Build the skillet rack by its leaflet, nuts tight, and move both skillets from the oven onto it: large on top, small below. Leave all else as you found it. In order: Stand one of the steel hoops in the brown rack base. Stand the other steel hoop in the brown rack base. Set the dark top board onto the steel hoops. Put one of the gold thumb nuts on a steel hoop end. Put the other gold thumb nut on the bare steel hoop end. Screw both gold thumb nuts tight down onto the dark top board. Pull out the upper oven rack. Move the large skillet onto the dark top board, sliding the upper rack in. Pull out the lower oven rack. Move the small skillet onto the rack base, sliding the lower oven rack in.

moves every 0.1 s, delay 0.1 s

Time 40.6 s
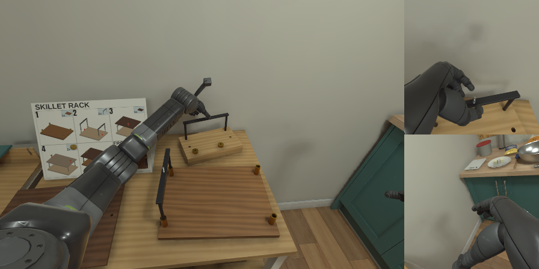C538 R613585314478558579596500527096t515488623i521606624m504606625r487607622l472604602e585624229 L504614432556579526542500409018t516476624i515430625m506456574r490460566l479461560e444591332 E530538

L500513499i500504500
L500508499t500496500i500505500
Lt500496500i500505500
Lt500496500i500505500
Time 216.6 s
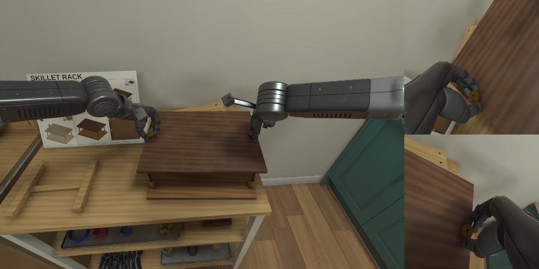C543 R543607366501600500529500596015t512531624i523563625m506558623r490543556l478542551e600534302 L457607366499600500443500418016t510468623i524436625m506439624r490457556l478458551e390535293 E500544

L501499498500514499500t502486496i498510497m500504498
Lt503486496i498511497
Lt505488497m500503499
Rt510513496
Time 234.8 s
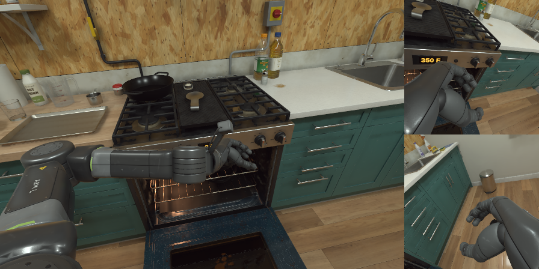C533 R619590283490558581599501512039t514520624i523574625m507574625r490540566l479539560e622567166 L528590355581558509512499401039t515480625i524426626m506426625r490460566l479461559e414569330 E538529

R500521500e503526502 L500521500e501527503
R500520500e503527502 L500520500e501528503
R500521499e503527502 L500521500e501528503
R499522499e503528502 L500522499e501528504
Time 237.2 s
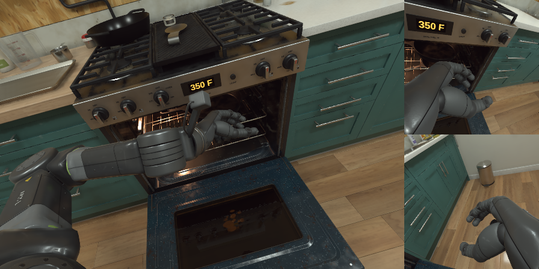C542 R604580266487559580599502514039t514520624i523574625m507574625r490540566l479539560e612567152 L511580336580559511514498401046t560453616i526387619m506396628r489456595l479461575e400570313 E538529

Lt496443458i501471479m498452476r492406509l480420515
Lt485465474r498433480l483435492
Lt490489493i499500501m499499499r502486491l495472487
Lt497505505i494521518m499522514r502504502l499492493
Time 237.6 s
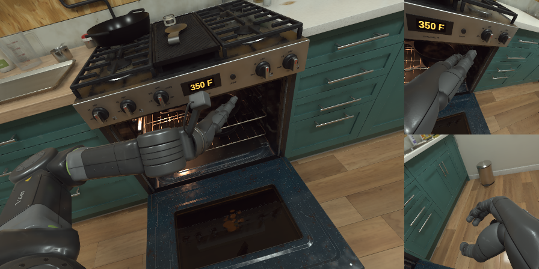C542 R604580266487559580599502514039t514520624i523574625m507574625r490540566l479539560e612567152 L511580336580559511514498401029t559398575i527358599m504349605r482360603l458383591e400570313 E538529

Lt495521513i490554529m499569518r503546518l503515509
Lt484534512i491579523m501597486r505584496l511555510
Lt471544503i497570509m502582460r506587461l518577484
Lt470539495i500541499m502541456r505554449l515561461
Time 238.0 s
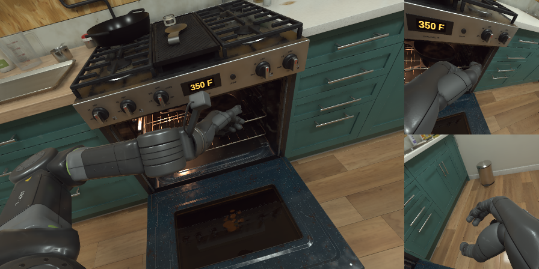C542 R604580266487559580599502514039t514520624i523574625m507574625r490540566l479539560e612567152 L511580336580559511514498401000t539436587i517440628m505453593r489455591l470450592e400570313 E538529

Lt478527493r502516464l510526461
Lt489510496m501502492l504503480
Lt496503497i500502499m500501494r500500495l501500493
L495502503501500501500t498502498i500506498m500500495r500500496
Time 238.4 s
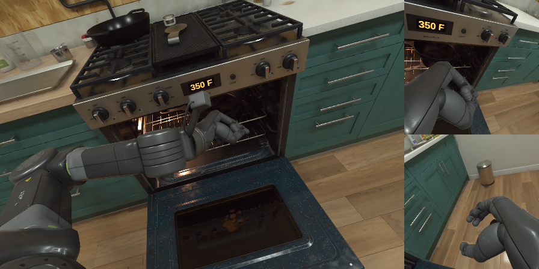C542 R604580266487559580599502514039t514520624i523574625m507574625r490540566l479539560e612567152 L511580336580559511514498401000t523453582i517447626m506457578r490460569l477461561e400570313 E538529

L487509510503498504500
L477517518505497507500i501504499
L468524524507496510500
L463527527509495511500
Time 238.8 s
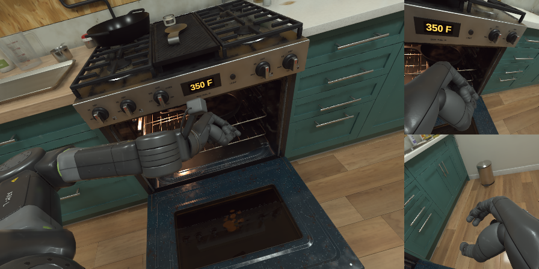C542 R604580266487559580599502514039t514520624i523574625m507574625r490540566l479539560e612567152 L500588344572566519518508402000t521456580i518452624m506456574r490460566l478461560e393563309 E538529

L463528528509494512500
L463529529509494512500
L463529529509494512500
L463528529509495512500
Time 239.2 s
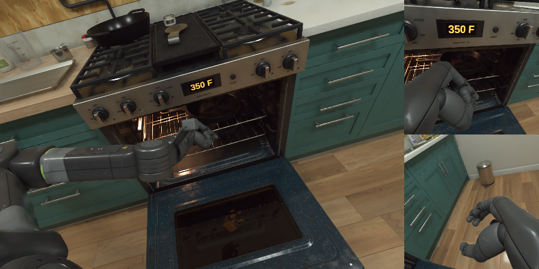C542 R604580266487559580599502514039t514520624i523574625m507574625r490540566l479539560e612567152 L485601357558574533523524406000t521456580i518453624m506456574r490460566l478461560e387554304 E538529

L463529529508495512500
L463528529507495512500
L463529529507494513500
L463529529506494514500
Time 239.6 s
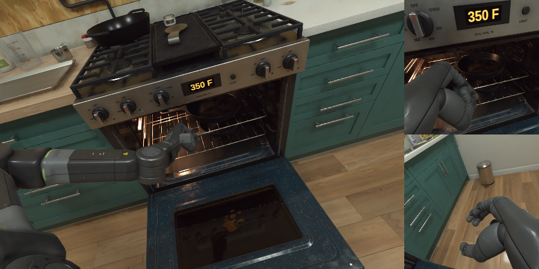C542 R604580266487559580599502514039t514520624i523574625m507574625r490540566l479539560e613567152 L471612368544579543524536410000t521456580i518453624m506456574r490460566l478461560e387552303 E538529

L464529529505494514500
L464528529504495514500
L464529529504495514500
L464528529503494514500
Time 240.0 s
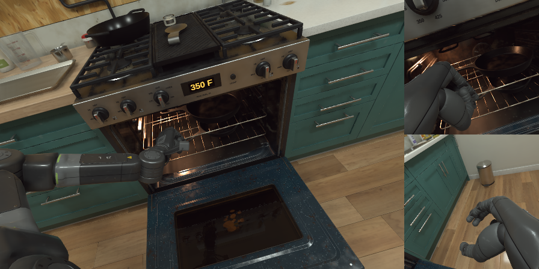C542 R604580266487559580599502514039t514520624i523574625m507574625r490540566l479539560e613567152 L453626382522583551522547415000t521456580i518453624m506456574r490460566l478461560e387558304 E538529

L464529530503494515500
L464529530503494515500
L464529530502494515500e510525504
L467527529502495514500
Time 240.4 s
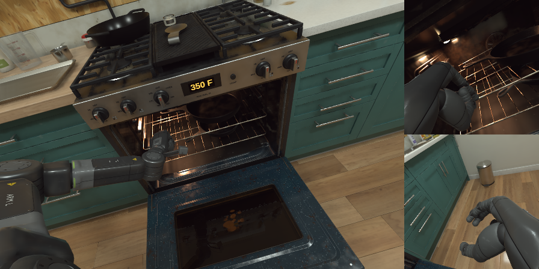C542 R604580266487559580599502514039t514520624i523574625m507574625r490540566l479539560e613567152 L440637393503584554519553417000t521456580i518453624m506456574r490460566l478461560e390568305 E538529

L470523528502496512500
L476519526502497509500
L485511526
L492507526501499502500
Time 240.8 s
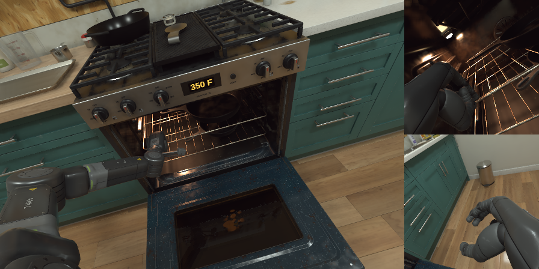C542 R604580266487559580599502514039t514520624i523574625m507574625r490540566l479539560e613567152 L428646406490582556515557419000t521456580i518453624m506456574r490460566l478461560e396577306 E538529

L495504525
L496503519
L498501510
hold
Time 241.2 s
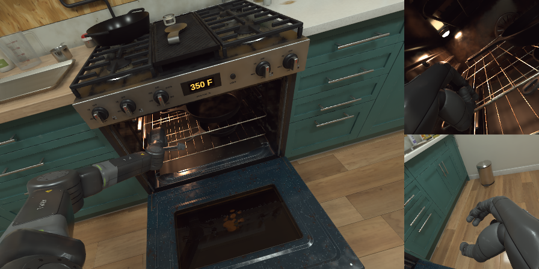C542 R604580266487559580599502514039t514520624i523574625m507574625r490540566l479539560e613567152 L427648413489582556515557419000t521456580i518453624m506456574r490460566l478461560e400582308 E538529

hold
L500498499
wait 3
L500497500
hold
hold
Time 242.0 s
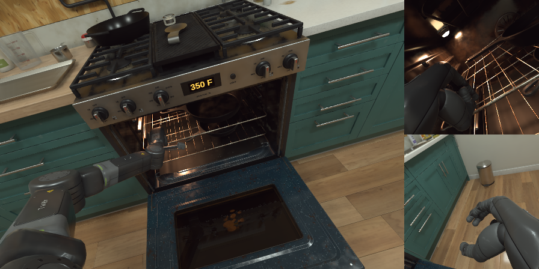C542 R604580266487559580599502514039t514520624i523574625m507574625r490540566l479539560e613567152 L427647413489582556515557419000t521456580i518453624m506456574r490460566l478461560e400582308 E538529

hold
L499502505499500500500
L498506511498500499500
L499511510495499499500
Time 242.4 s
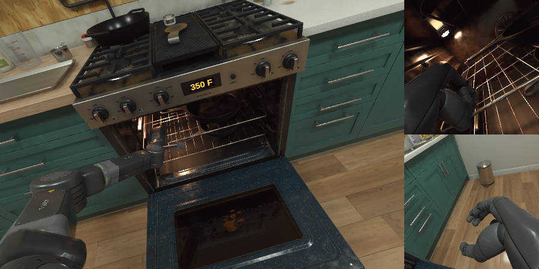C542 R604580266487559580599502514039t514520624i523574625m507574625r490540566l479539560e613567152 L427649415489583555516556419000t521456580i518453624m506456574r490460566l478461560e402584309 E538529

L499514504493499499500
L500517500492500499500
L500517498492500498500
L502511492493500498500
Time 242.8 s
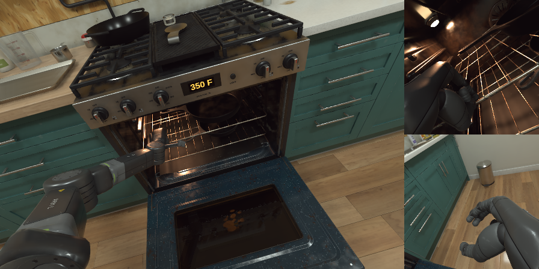C542 R604580266487559580599502514039t514520624i523574625m507574625r490540566l479539560e613567152 L427656416491589545517546413000t521456580i518453624m506456574r490460566l478461560e406586310 E538529

L502503486494500499500
L503499481494500499500e489486499
L504498478494500499500
L505498472494500499500i500507498
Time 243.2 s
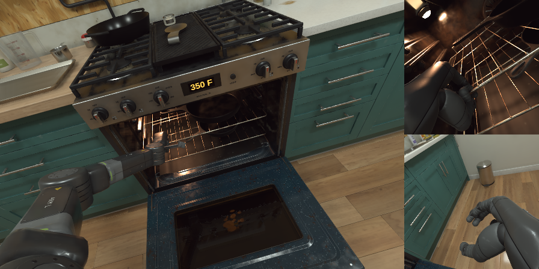C542 R604580266487559580599502514039t514520624i523574625m507574625r490540566l479539560e613567151 L428657409493593537518538409000t521456580i516438628m506456574r490460566l478461560e403582310 E538529

L507499464495501499500i501514496
L508499458i502518495
L509499455499500500500i503519495
L509500455i503519495
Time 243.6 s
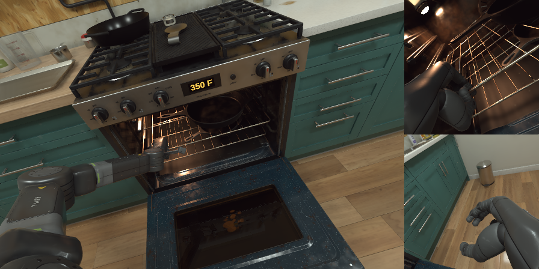C542 R604580266487559580599502514039t514520624i523574625m507574625r490540566l479539560e613567151 L431657394493594534519534408000t521456580i516440628m506456574r490460566l478461560e396576307 E538529

L509500454i503520494
L509500453i503520494
L509500455i502518494
L508500459i502517494
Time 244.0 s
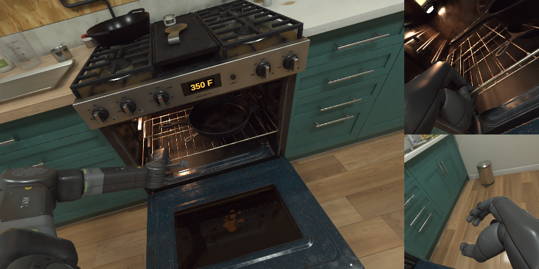C542 R604580266487559580599502514039t514520624i523574625m507574625r490540566l479539560e613567151 L434657380493594534519534408000t521456580i517448626m506456574r490460566l478461560e391571304 E538529

L507500464i502515495
L506500470i503515494
L505499476
L503493486502501500500
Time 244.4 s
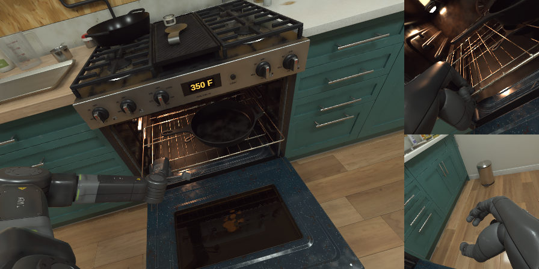C542 R604580266487559580599502514039t514520624i523574625m507574625r490540566l479539560e613567152 L436657369493594534519534408000t521456580i519454624m506456574r490460566l478461560e390570303 E538529

L502486494505501501500i500511495
L502478496508501501500
L502473493509500501500i500509496
L503464488510500502500i498507497
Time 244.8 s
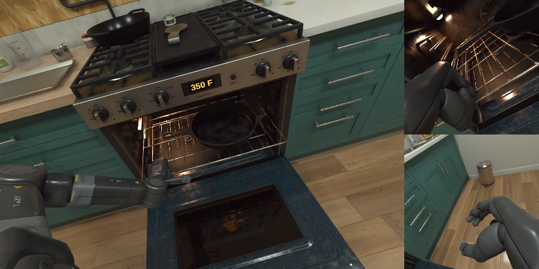C542 R604580266487559580599502514039t514520624i523574625m507574625r490540566l479539560e613567152 L436648367491590543518544412000t521457581i519459622m506456574r490460566l478461560e388566303 E538529

L503457485512500502500i499504498
L503459486512500502500i500499500
L502467488510500502500i499498501
L501480494i499498501
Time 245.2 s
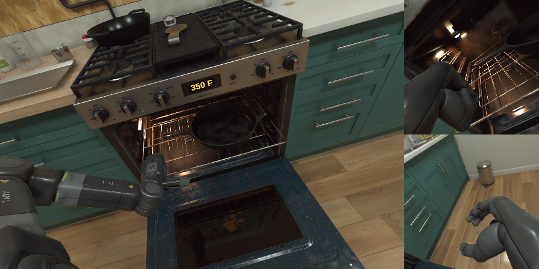C542 R604580266487559580599502514039t514520624i523574625m507574625r490540566l479539560e613567152 L437634363489582555516557419000t521457581i518457623m506456574r490460566l478461560e387559303 E538529

Li500498501
L500498500i500498501
L500499499i500497501
hold
Lt502498501i499495502m500500501
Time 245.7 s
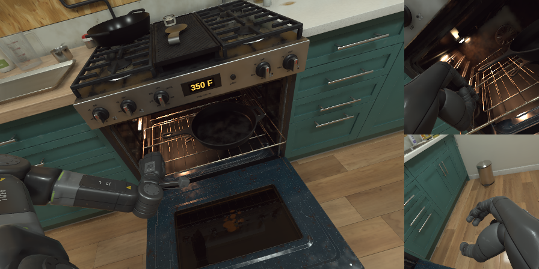C542 R604580266487559580599502514039t514520624i523574625m507574625r490540566l479539560e613567152 L437633363489582556516557419000t521456580i518454624m506456574r490460566l478461560e387558303 E538529

Lt513486507i497466505m500501515r500501507l500500501
Lt526472508i499433496m498471546r499492533l500502513
Lt531460503i506416477m498418544r495451553l492479540
Lt525457491i508435470m499397516r493407533l482437538
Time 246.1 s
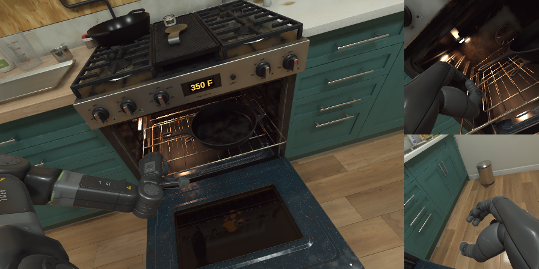C542 R604580266487559580599502514039t514520624i523574625m507574625r490540566l479539560e613567152 L437633363489582556516557419004t545432590i516395624m504432620r489453599l478462575e387558303 E538529

Lt512465484i509464476m501420487r494406503l481417512
Li506486487m501465481l486437490
Lt500492492i504496495m500492493r500483488
Lt499498498i501515509m500508505r500500499
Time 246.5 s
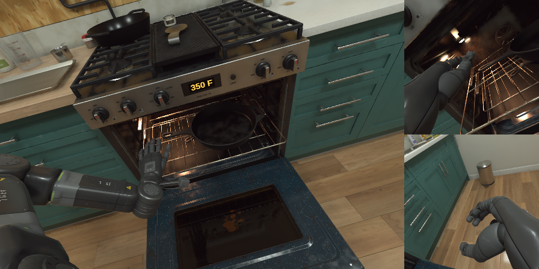C542 R604580266487559580599502514039t514520624i523574625m507574625r490540566l479539560e613567152 L437633363489582556516557419027t559398574i526360601m504352608r483361604l458381589e387558303 E538529

Lt504502501i498540513m500532513r502519510l502508505
Lt504504504i497552505m500552508r503542510l506527510
Lt504506505i498541495m500551497r503552501l509542505
Lt503504503m500531493r502541492l508538496
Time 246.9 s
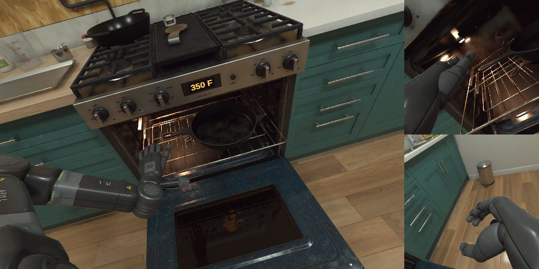C542 R604580266487559580599502514039t514520624i523574625m507574625r490540566l479539560e613567152 L437633363489582556516557419000t562401578i523411610m504402618r486401614l464407599e387558303 E538529

Lt503503501l504524493
Lt502502501i500504497m500504498
Ll501504498
L502499507m500502498r500501500
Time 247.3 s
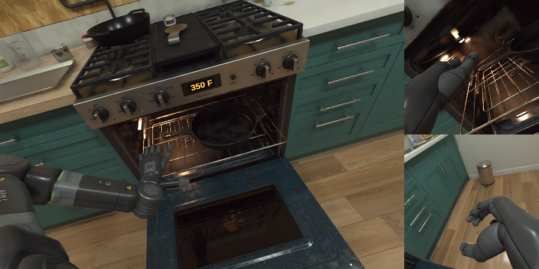C542 R604580266487559580599502514039t514520624i523574625m507574625r490540566l479539560e613567152 L437633363489582556516557419000t564404580i523420605m505415612r487421605l468431591e387558303 E538529

L505501519501500499500
L509503533501500498500
L512505544501500497500
L514504550501499497500e514527508
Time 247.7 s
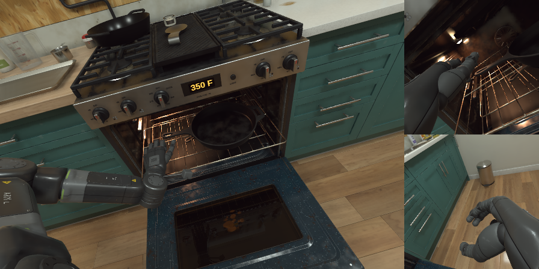C542 R604580266487559580599502514039t514520624i523574625m507574625r490540566l479539560e613567152 L441635378491582556518557420000t564405580i523420605m505416611r487422605l469432591e389565304 E538529

L515505552501499497500
L515504553501500497500
L514505552501500497500
L514504553501499497500
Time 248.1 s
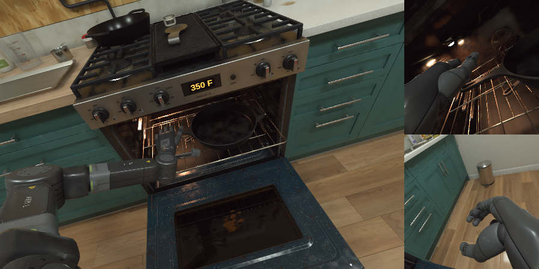C542 R604580266487559580599502514039t514520624i523574625m507574625r490540566l479539560e613567152 L447637397493582557520557420000t564405580i523420605m505416611r487422605l469432591e397577308 E538529

L515505552501499497500
L514504547e535521515
L512503540501500498500e533515514
L508501527
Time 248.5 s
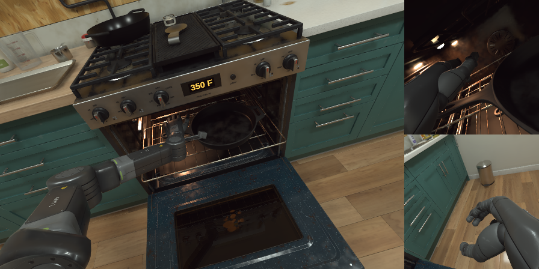C542 R604580266487559580599502514039t514520624i523574625m507574625r490540566l479539560e612567152 L452639418496582557523556421000t564405580i523420605m505416611r487422605l469432591e410586313 E538529

L503500512
L500498502
hold
hold
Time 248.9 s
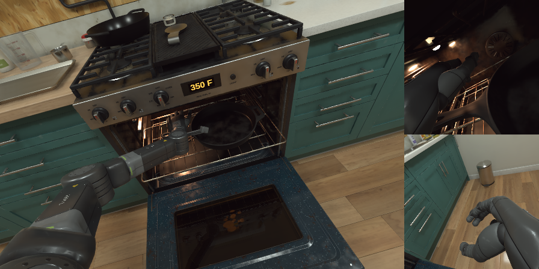C542 R604580266487559580599502514039t514520624i523574625m507574625r490540566l479539560e612567152 L453639419496582557523557421000t564405580i523420605m505416611r487422605l469432591e413587314 E538529

L500509501501501500500
L500519502
L500524501500501500500
L500522499
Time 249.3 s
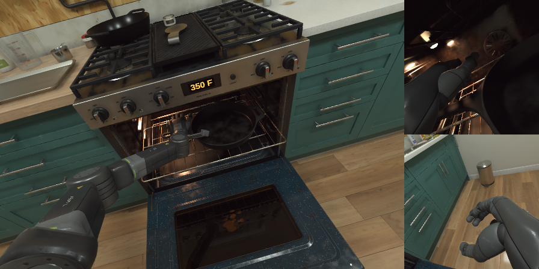C542 R604580266487559580599502514039t514520624i523574625m507574625r490540566l479539560e612567152 L453647420497582558522557421000t564405580i523420605m505416611r487422605l469432591e416591314 E538529

L500516496
L501512494
L501508493
L501507492
